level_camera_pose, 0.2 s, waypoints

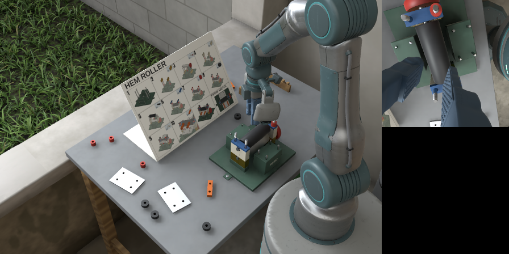R 173 991 994, 3 100 -7, 20 -7 -98, 30. Base. Camera 1189, -2 72 70, 100 3 0
R543748499503600493520493402030 B500500500

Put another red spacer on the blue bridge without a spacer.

R527749492503600493533493406030
